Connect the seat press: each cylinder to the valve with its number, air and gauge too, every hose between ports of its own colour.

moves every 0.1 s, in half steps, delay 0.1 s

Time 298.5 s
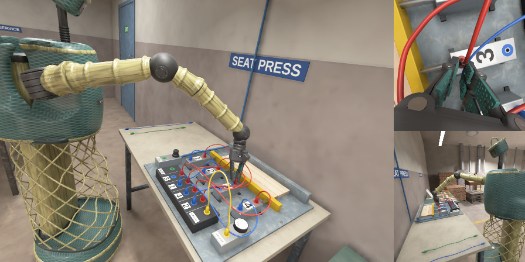C522 R561644455499596471400498497014e465520454

hold
R498502500
R498496500506500499500
R498488498514500500500e494490459
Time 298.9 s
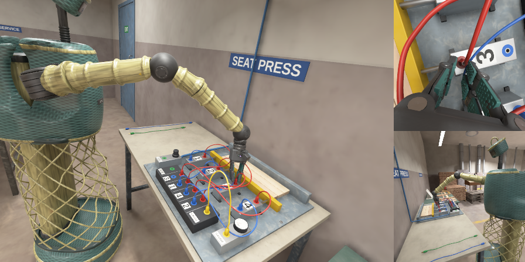C522 R562644455499596471400498497021e465520454

R499480494518500501500e492490444
R499478494520500501500
R500480498520500501500
R500484500514500500500
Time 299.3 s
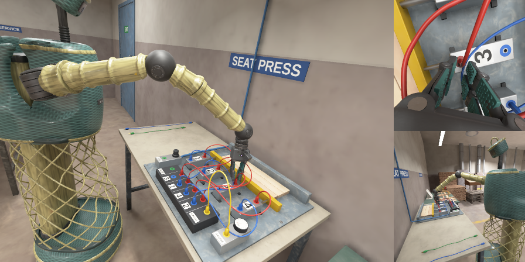C522 R561640454499599485400498497021e463517444

R500490500508500499500
hold
hold
R500500502500500500479
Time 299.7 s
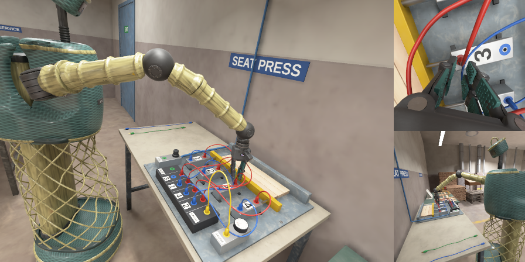C522 R562638454499599490400499497021e462516439

hold
hold
hold
R500500500
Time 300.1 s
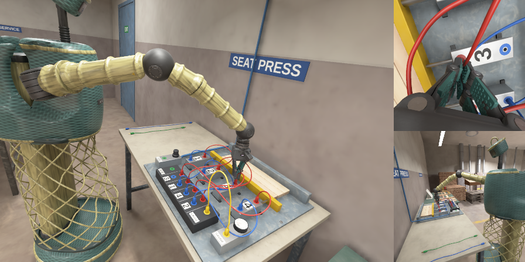C522 R562638454499599490400499497003e462516439

R498504500
R498510500
R498516500
R498524500
